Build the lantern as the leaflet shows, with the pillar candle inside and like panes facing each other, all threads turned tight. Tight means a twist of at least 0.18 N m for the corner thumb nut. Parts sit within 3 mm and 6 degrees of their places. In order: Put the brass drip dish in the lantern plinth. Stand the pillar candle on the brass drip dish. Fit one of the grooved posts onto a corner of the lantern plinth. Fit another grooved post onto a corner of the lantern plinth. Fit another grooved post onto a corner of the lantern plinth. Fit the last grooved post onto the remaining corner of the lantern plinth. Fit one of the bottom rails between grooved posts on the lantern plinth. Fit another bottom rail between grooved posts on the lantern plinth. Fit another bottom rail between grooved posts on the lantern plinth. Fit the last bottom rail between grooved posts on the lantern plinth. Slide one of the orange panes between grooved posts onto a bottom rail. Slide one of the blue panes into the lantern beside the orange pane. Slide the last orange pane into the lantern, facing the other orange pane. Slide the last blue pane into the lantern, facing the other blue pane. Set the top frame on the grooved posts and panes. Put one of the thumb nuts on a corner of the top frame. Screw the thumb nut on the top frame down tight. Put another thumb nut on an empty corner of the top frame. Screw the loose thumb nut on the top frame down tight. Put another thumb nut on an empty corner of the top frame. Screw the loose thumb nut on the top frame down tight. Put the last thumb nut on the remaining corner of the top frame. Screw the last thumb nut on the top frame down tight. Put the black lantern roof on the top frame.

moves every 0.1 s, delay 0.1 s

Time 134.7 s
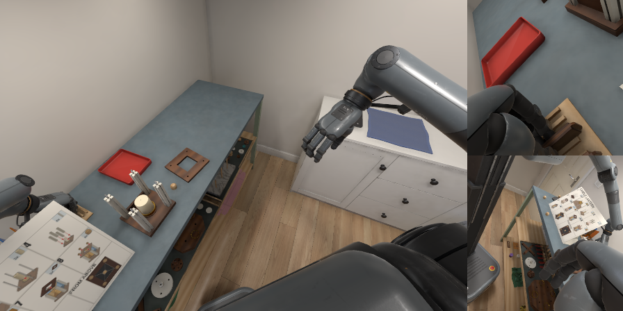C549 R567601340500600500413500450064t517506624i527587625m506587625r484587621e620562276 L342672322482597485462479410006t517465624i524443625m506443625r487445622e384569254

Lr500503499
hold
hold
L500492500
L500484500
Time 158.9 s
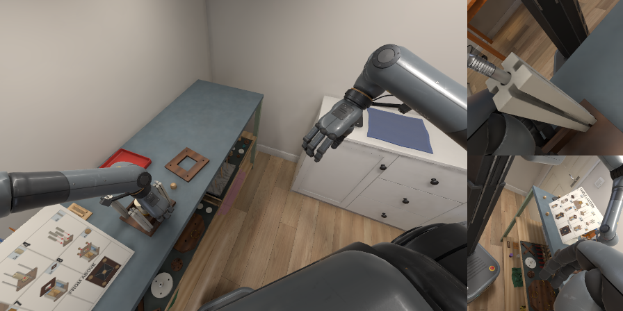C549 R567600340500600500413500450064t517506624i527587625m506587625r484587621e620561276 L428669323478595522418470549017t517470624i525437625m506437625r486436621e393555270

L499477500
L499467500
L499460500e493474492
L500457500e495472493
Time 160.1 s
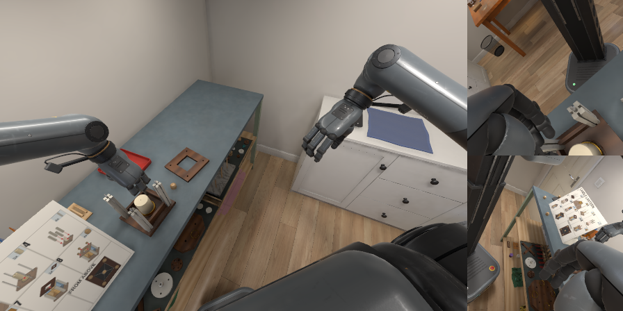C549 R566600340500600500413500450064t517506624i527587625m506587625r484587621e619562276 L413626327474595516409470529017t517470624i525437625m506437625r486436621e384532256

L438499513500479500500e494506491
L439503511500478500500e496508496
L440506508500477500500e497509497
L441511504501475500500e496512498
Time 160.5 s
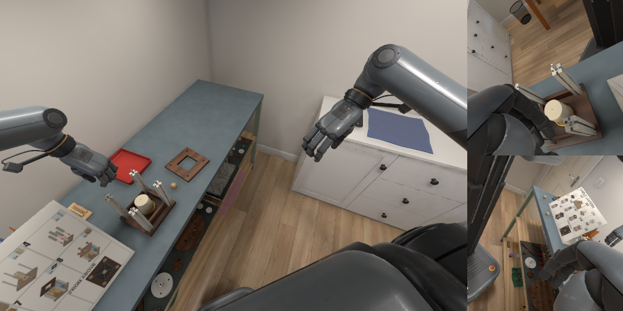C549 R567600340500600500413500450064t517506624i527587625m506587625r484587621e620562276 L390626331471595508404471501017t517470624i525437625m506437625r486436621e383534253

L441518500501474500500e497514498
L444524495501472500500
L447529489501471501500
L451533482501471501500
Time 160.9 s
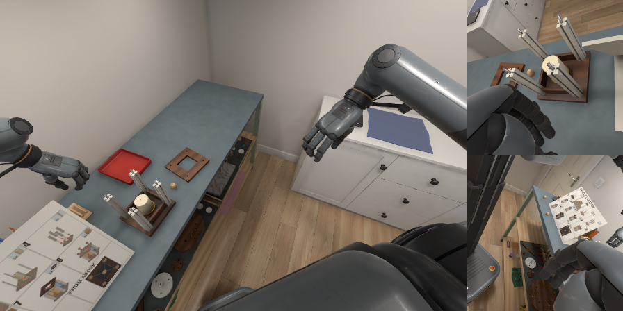C549 R567600340500600500413500450064t517506624i527587625m506587625r484587621e620561276 L364635330471596496412472462017t517470624i525437625m506437625r486436621e381541253

L456536476501471501500e495516492
L461536470501471501500e495512488
L466535468501472501500e493512486
L471530469501474500500e495509488
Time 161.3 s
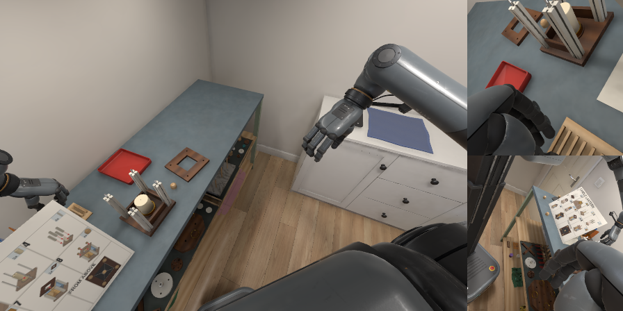C549 R567600340500600500413500450064t517506624i527587625m506587625r484587621e620561276 L343652316475595483441471424017t517470624i525437625m506437625r486436621e378550248

L476524472501478500500
L484515480501485501500
L491509487500491501500
L496504494
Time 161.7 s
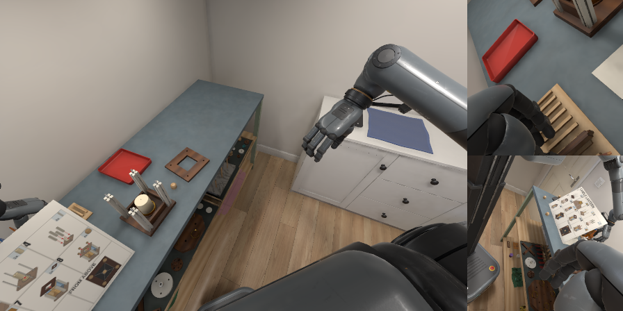C549 R567600340500600500413500450064t517506624i527587625m506587625r484587621e620562276 L336659307479595479461472412017t517470624i525437625m506437625r486436621e377552245

hold
hold
hold
L500507500
L501515499501499500500
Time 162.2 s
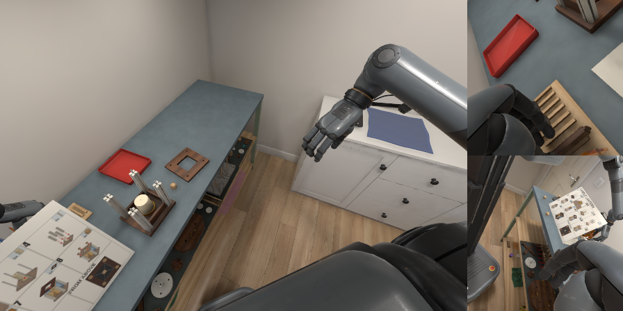C549 R567600340500600500413500450064t517506624i527587625m506587625r484587621e620561276 L335660306479595478463472412017t517470624i525437625m506437625r486436621e377553244

L501520500
L501521500
L500518500
L500513499
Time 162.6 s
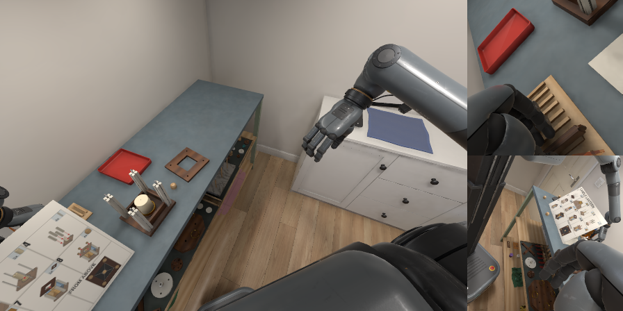C549 R567600340500600500413500450064t517506624i527587625m506587625r484587621e620561276 L335668306480596479463472411017t517470624i525437625m506437625r486436621e378559246

L500506500
L500501500500500500500
hold
L500500500
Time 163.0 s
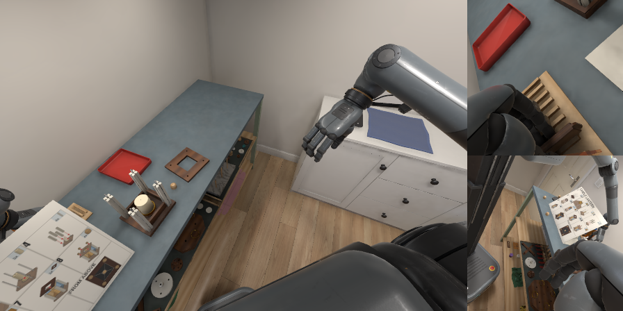C549 R567600340500600500413500450064t517506624i527587625m506587625r484587621e620561276 L335671306480595478463472411017t517470624i525437625m506437625r486436621e379562247

hold
Lt500497500i500502500m500503500r500503500
Lt500494500i500505500m500505500r500505500
Lm500505500
Lt500495500i500505500m500505500r500505500
Lt500499500i500505500m500506500r500505500
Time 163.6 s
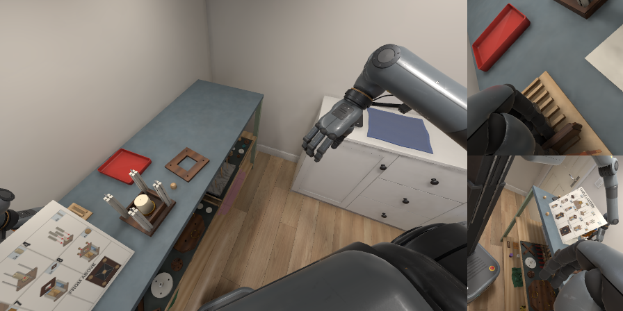C549 R567600340500600500413500450064t517506624i527587625m506587625r484587621e620561276 L335671306480596478463472411009t517466624i525440625m506440625r486440621e379562247

Lt500497499i500501499m500501499r501506500
Lt501492498i500502499m500501499
Lt501488496i500503498m500501498r500502499
Lt501488496i500505498r500502499
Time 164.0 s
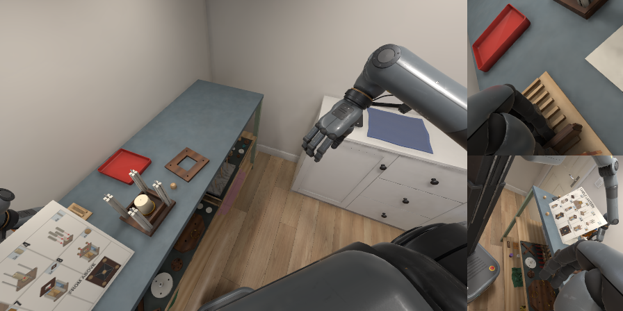C549 R567600340500600500413500450064t517506624i527587625m506587625r484587621e620561276 L335671306480596479463472411007t517465624i525441624m506442625r487445622e379562247

Lt501488496i500506498m500503498
Lt501489497m500504499
hold
hold
L500492500
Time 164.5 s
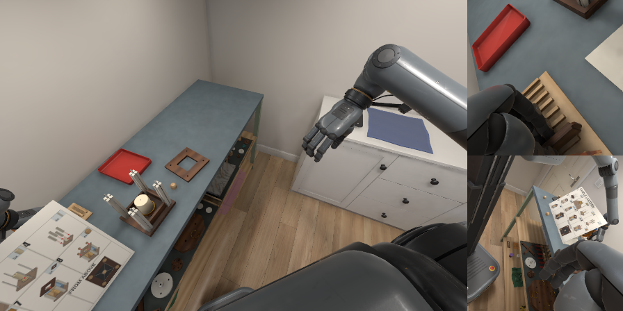C549 R567600340500600500413500450064t517506624i527587625m506587625r484587621e620561276 L335671306480596479463472411006t517464624i525442624m506442625r487444621e379562247

L500484500
L499481500e496484497
L500485499e498486500
L500491500e499492499
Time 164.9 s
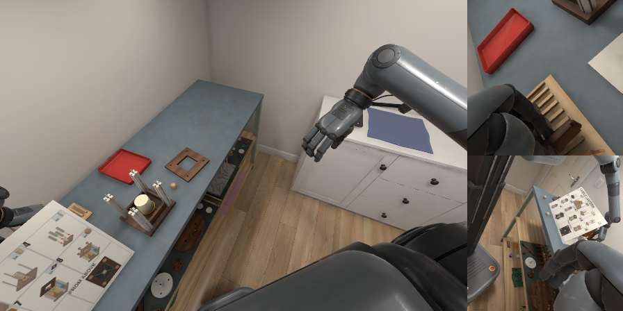C549 R567600340500600500413500450064t517506624i527587625m506587625r484587621e620561276 L335665306480596479463472411005t517464624i525441624m506442625r487445621e378556245

hold
hold
hold
L500490500t501487495i499508497m500504498r500503499
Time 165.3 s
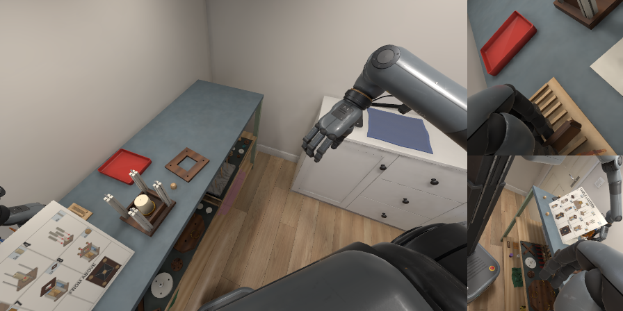C549 R567600340500600500413500450064t517506624i527587625m506587625r484587621e620562276 L335664306480596479463472411005t517464624i525441624m506442625r487445621e378556245

L500477500t503477491i499513495m500507497r500504498
L500465500t504470486i499518493m500509496r500505498
L500458499t504470486
L499457500i498519492m500509495e498472488
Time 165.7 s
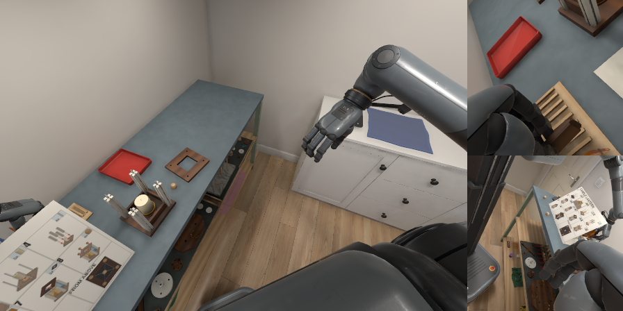C549 R567600340500600500413500450064t517506624i527587625m506587625r484587621e620562276 L335656306480596479463472411004t517462623i525441625m506443625r487446621e376549241

L499461500e500475491
L500471500499500500500
L500481500
L500491500
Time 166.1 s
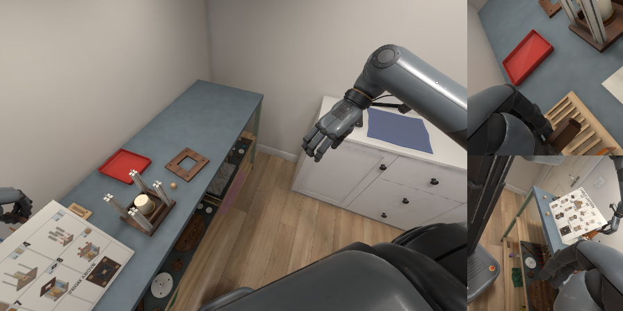C549 R567600340500600500413500450064t517506624i527587625m506587625r484587621e620561276 L335639306480596479463472411003t517462623i525441625m506443624r487446621e376538236

hold
hold
B500500501
B500500510
B500500527
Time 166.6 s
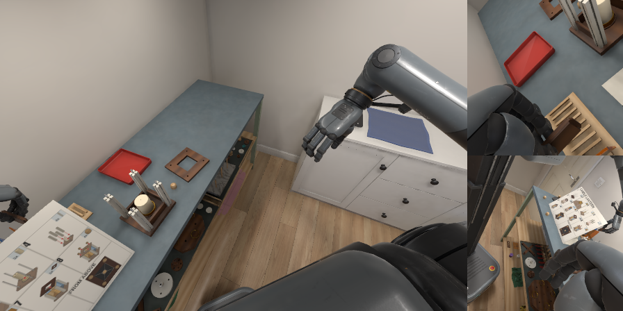C549 R567600340500600500413500450064t517506624i527587625m506587625r484587621e620562276 L335637306480596478463472411003t517462623i525441625m506443624r487446621e376537235

R499500500 L499500498 B500500546
R497499500 L497501497 B500500558
B500500562
B500500557
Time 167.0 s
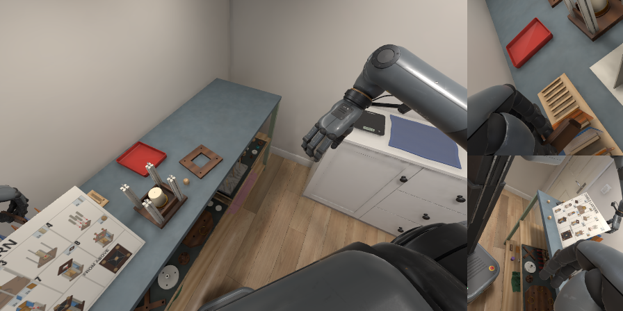C549 R566600340500600500413500450064t517506624i527587625m506587625r484587621e618561279 L335637306480595478463472411003t517462623i525441625m506443624r487446621e375537232

B500500545
B500500528
L503498502 B500500510
R503501500 L503498503
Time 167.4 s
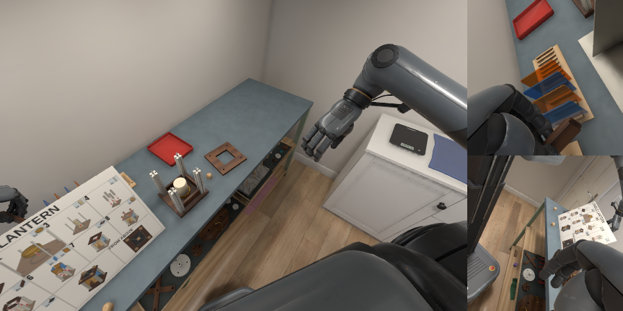C549 R566600340500600500413500450064t517506624i527587625m506587625r484587621e620561276 L335637306480596478463472411003t517462623i525441625m506443624r487446621e376537236

hold
L500500500
hold
hold
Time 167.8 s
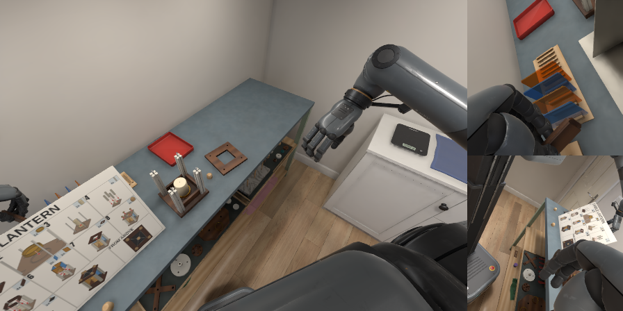C549 R566600340500600500413500450064t517506624i527587625m506587625r484587621e620561276 L335636306480596478463472411003t517462623i525441625m506443624r487446621e376537235

hold
hold
L501498501500499500500
L502490507500495500500
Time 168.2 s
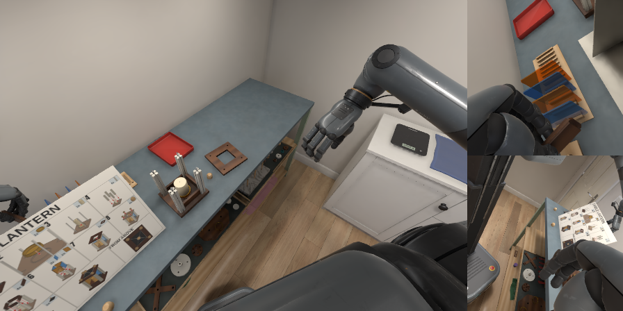C549 R567600340500600500413500450064t517506624i527587625m506587625r484587621e620561276 L335637306480596478463472411003t517462623i525441625m506443624r487446621e376537236

L504479515501489500500
L509467524502483500500
L514457532502479500500
L518452536502478500500t503472487i498520491m500509496r500505498
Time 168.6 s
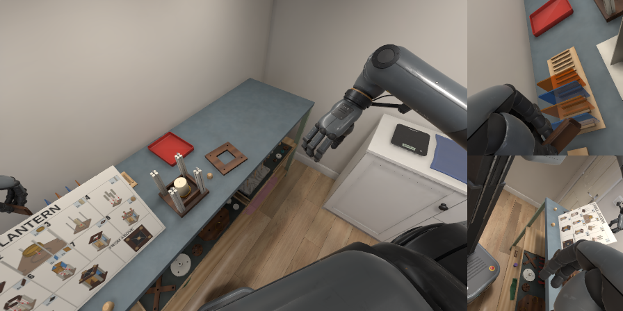C549 R567600340500600500413500450064t517506624i527587625m506587625r484587621e620561276 L338628313484596477478473406003t517462623i525441625m506443624r487446621e377532236

L521451537502477500500
L523453537502476501500e508483507
L526454536502476501500
L528456534503476501500
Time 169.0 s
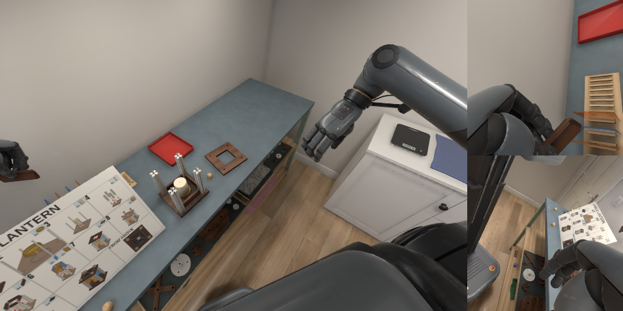C549 R566600340500600500413500450064t517506624i527587625m506587625r484587621e620561276 L347607329492597475511476403003t517462623i525441625m506443625r487446621e380523239

L532457534503475501500
L537459532503473501500e515484520
L541462531503471502500e518485522
L545467527503469502500e523483526
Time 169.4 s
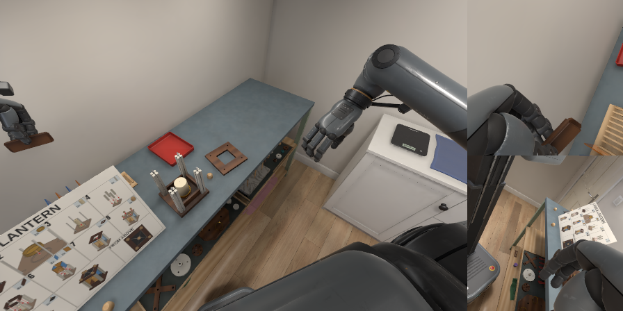C549 R566600340500600500413500450064t517506624i527587625m506587625r484587621e620561276 L363586345501598479552481417003t517462623i525441625m506443625r487446621e388514249

L548472523503468502500e527482528
L550479517502468502500e530484529
L552487512502468502500e532488529
L553496506502468503500e532491527
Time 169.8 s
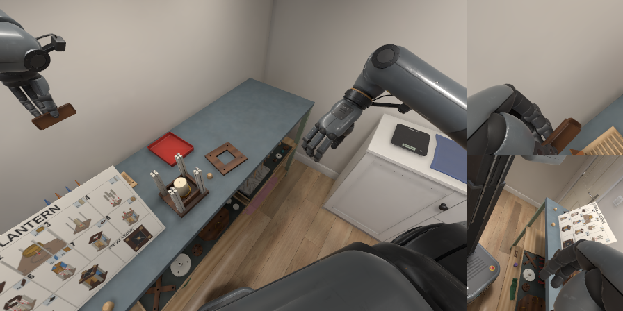C549 R566600340500600500413500450064t517506624i527587625m506587625r484587621e620562276 L385575355508598484585485450003t517462623i525441625m506443625r487446621e401507261

L553503500501469503500e533494526
L552510494500469503500e532498525
L552518489500468503500e531502523
L551526484500468503500e529505522
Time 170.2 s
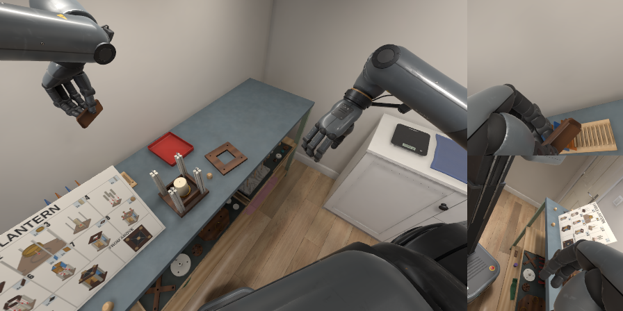C549 R566600340500600500413500450064t517506624i527587625m506587625r484587621e620561276 L405576355509599489599490490003t517462623i525441625m506443625r487446621e412505269

L548533480500468502500e526508520
L544539476499469502500e524512519
L540542475498470502500e524513518
L531540478498473501500e519515516
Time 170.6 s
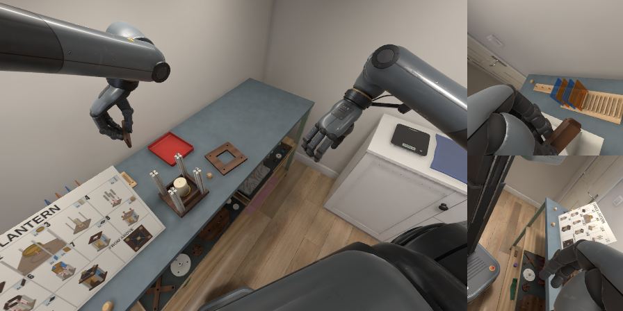C549 R566600340500600500413500450064t517506624i527587625m506587625r484587621e620561276 L426590347508599494593494537003t517462623i525441625m506443625r487446621e424508278

L521536482499476501500
L511527488499482501500
L505517494499489500500
L502508497499494499500
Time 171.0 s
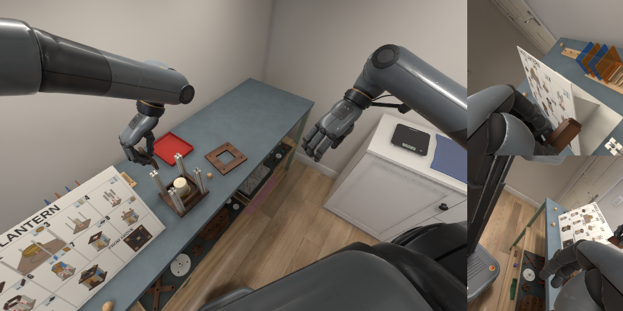C549 R566600340500600500413500450064t517506624i527587625m506587625r484587621e620561276 L437606339507600495573498569003t517462623i525441625m506443625r487446621e430515284

hold
L500500499
hold
L500501500
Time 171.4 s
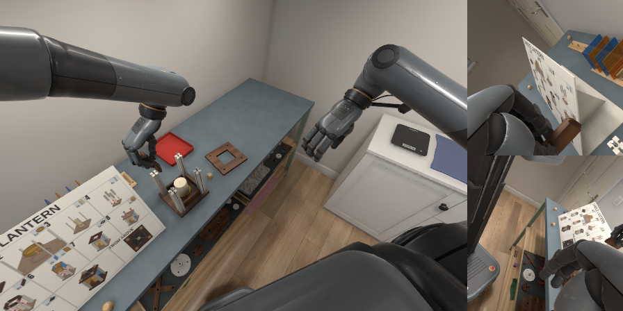C549 R566600340500600500413500450064t517506624i527587625m506587625r484587621e620561276 L438607339508599494570498571003t517462623i525441625m506443625r487446621e430516285

R500504500e500505500 L499505500e501504500
R500512500e500512500 L499512500e501511500
R500520500e500518500 L500519500e500518500
R500525500e500521500 L500524500e500522501
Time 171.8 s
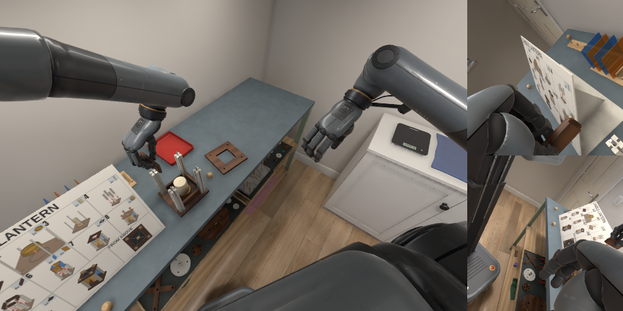C549 R567600340500600500413500450064t517506624i527587625m506587625r484587621e620562276 L437608339509599494570498571003t517462623i525441625m506443625r487446621e430516285

R500524500e500522500 L500523500e500522501
R500520500e500520500 L500520500e500520500
R500518500e500519500 L500519500e500520500
R500519499e500520500 L500519500e500520500
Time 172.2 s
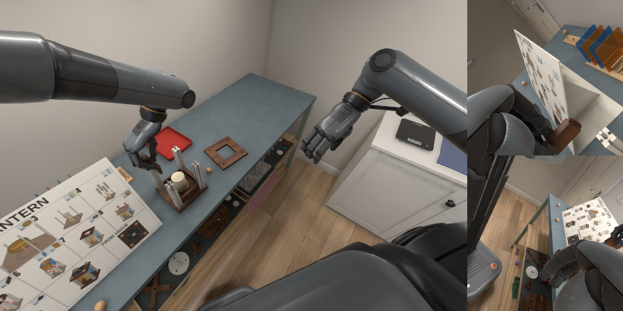C549 R567602340500600500413500450064t517506624i527587625m506587625r484587621e620563276 L437609339508599494570498571003t517462623i525441625m506443625r487446621e430518285

R500517499e500519500 L500517500e500518499
R500510500e500515501 L500511500e500513498
hold
hold
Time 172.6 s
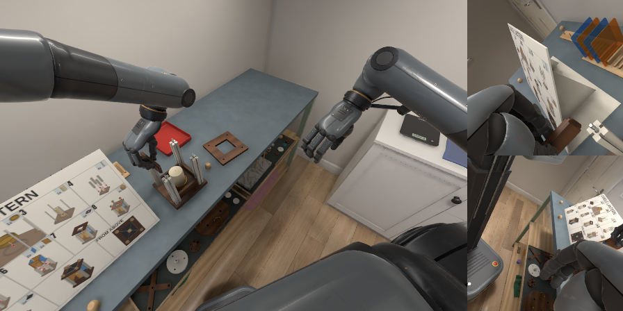C549 R567600340500600500413500450064t517506624i527587625m506587625r484587621e620562276 L437608339508599494570498571003t517462623i525441625m506443625r487446621e430516285

hold
Lt502473488
hold
L500502500501501500500
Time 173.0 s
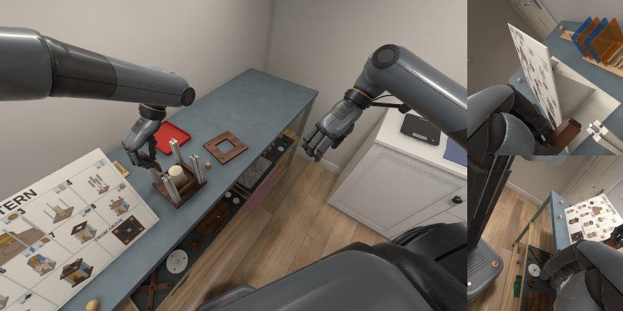C549 R567600340500600500413500450064t517506624i527587625m506587625r484587621e620562276 L437607339509599495570498571003t517462623i525441625m506443625r487446621e430516285

L500506501502503499500
L500510501503504498500
L501512501503503498500
L500511501502502498500
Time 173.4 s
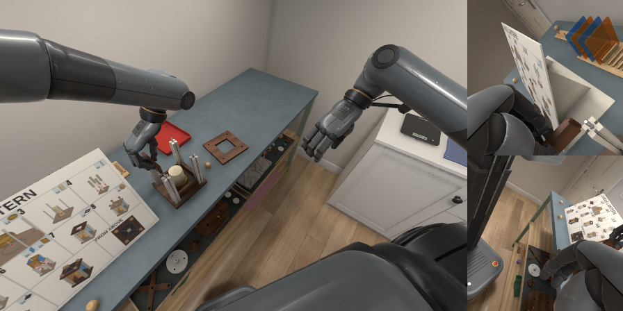C549 R567600340500600500413500450064t517506624i527587625m506587625r484587621e620562276 L438610339510599497573495568003t517462623i525442625m506443625r487446621e429516284

L500510500501501499500
L500506501
L500502500
hold
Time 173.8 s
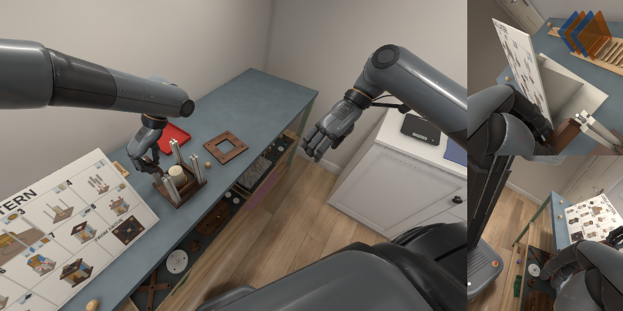C549 R567600340500600500413500450064t517506624i527587625m506587625r484587621e620562276 L438614340511599499574493567003t517462623i525442625m506443625r487446621e429518285

hold
hold
L500509500t502475489i499518492m500508496
L500518500t502479491i499516493m500507496
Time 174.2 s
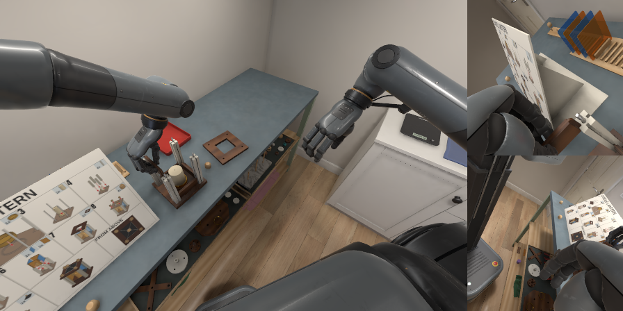C549 R567600340500600500413500450064t517506624i527587625m506587625r484587621e620562276 L438615340511599499574493567003t517462623i525442625m506443625r487446621e429518285

L500527500t501481493i499515494m500506497r500504498
L500533500t501483494i499514495
L500536500t501484495m500505498e505522508
L500534500501500499500t501485495i499513495m500504498r500503499e505520507
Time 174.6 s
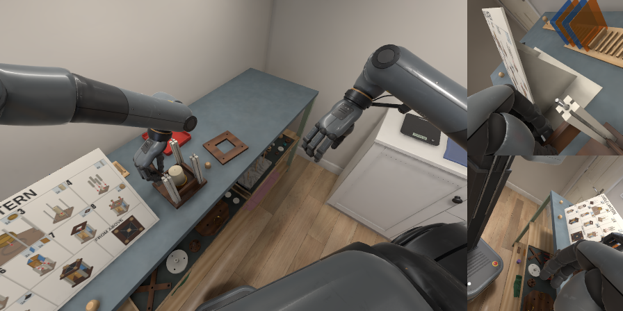C549 R567600340500600500413500450064t517506624i527587625m506587625r484587621e620562276 L438629340511599498574493567004t517463624i524442625m506443624r487446620e430527289

R500500500 L500528499503500498500i499512495r500502499
L500520499505500496500t500485495
L499514499507500495500t500486495
L499511499507500494500
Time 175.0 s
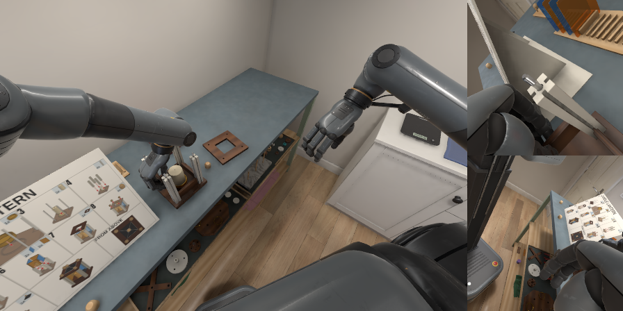C549 R566600340500600500413500450064t517506624i527587625m506587625r484587621e620562276 L437638340515599503573487567004t517463624i525442625m506443624r487446620e429531289

L499511499507500494500
L500512500506500495500
L500514500505501496500e496501499
L501516500504501496500e500503501
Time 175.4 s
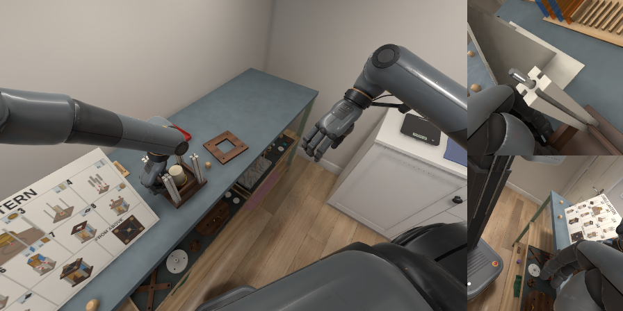C549 R567600340500600500413500450064t517506624i527587625m506587625r484587621e620562276 L437644339523596514572474565005t517464624i524442624m506444624r487447620e424530288

L501515500503500497500i499511496m500503499r500501500e503505503
L501513501
L501508501
hold
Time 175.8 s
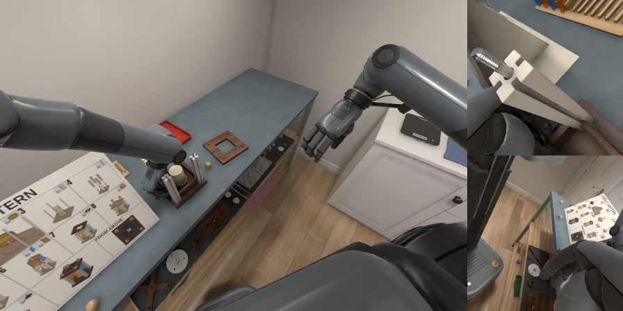C549 R567600340500600500413500450064t517506624i527587625m506587625r484587621e620562276 L437649340525595516571470564005t517464624i525442624m506444624r487447620e425532289

hold
hold
L500500501500500500500
hold
hold
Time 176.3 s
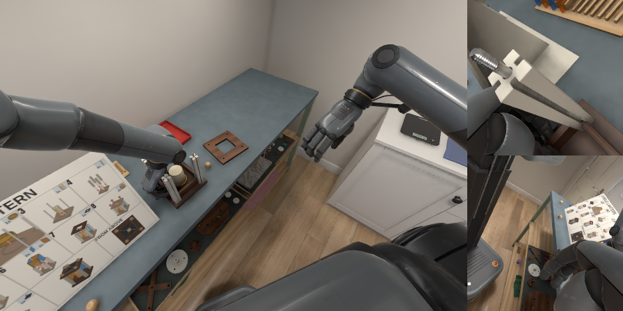C549 R567600340500600500413500450064t517506624i527587625m506587625r484587621e620562276 L437649339525595516571471564005t517464624i525442624m506444624r487447620e425532289

hold
R500500500 L500500500
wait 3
L500500500
hold
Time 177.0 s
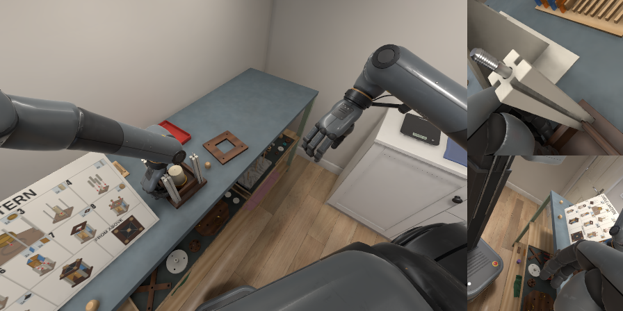C549 R567600340500600500413500450064t517506624i527587625m506587625r484587621e620562276 L437649339525595516571471564005t517464624i525442624m506444624r487447620e425532288

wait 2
Lt500488496i499509497m500502499
Lt500495499i500504499m500501500r500501500
Lt500501500i500499500m500499500r500499500
Lt500501500i500499500
Lt500501500i500498500m500498500r500497500
Lt500502500i500498500m500497500r500497500
Lt500504500i500496500m500495500r500495500
Li500496500
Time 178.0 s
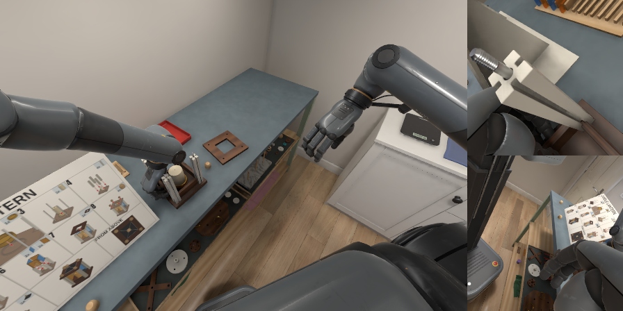C549 R567600340500600500413500450064t517506624i527587625m506587625r484587621e620562276 L437649339525595516571470564011t517467624i525439625m506441624r487444620e425532288

Lt500503499i500498500r499494500
Lt500501499
Li500501500r500496501
hold
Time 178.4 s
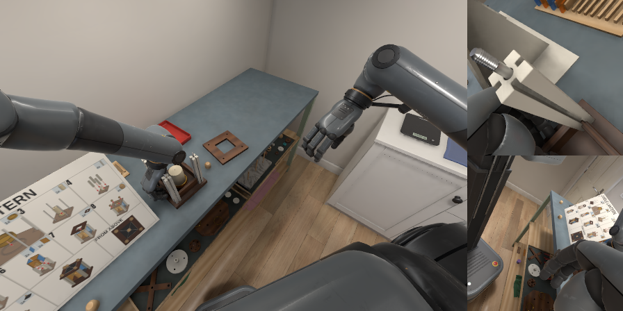C549 R567600340500600500413500450064t517506624i527587625m506587625r484587621e620562276 L437649339525595516571470564017t517470623i525437625m506438624r486437621e425532288

L500499500
L501490500
L501479501
L501467500t500499500
L500459500
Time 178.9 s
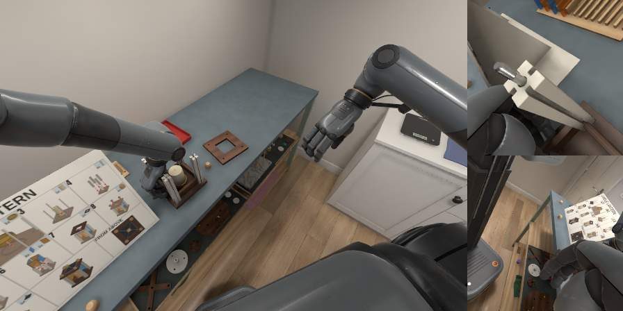C549 R567600340500600500413500450064t517506624i527587625m506587625r484587621e620562276 L437643339525595516571470564016t517470623i525437625m506438624r486437621e423525286

L499456500e496472488
L499456499e498472487
L500455500
L499456501499501500500
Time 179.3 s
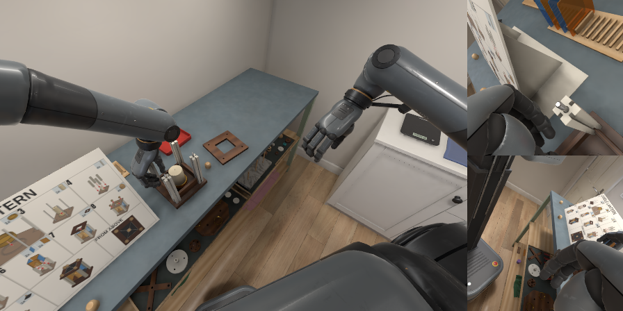C549 R567600340500600500413500450064t517506624i527587625m506587625r484587621e620562276 L437623339525595517571470564016t517469623i525437625m506438624r486437621e421513280

L496461504499507501500
L491467510499514501500
L481470523499521502500
R500500500 L470473536499527503500e499503502
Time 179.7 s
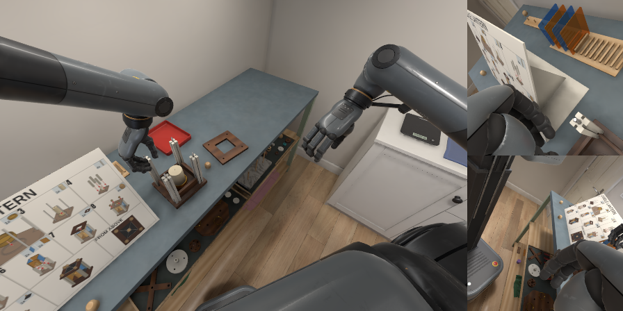C549 R567600340500600500413500450064t517506624i527587625m506587625r484587621e620562276 L434606343527596512580471553016t517469623i525437625m506438624r486437621e419508276

L463474542499530503500e498508504
L459474542499530503500e496511505
L456475541500530503500e494513505
L454476539501530503500e493515505
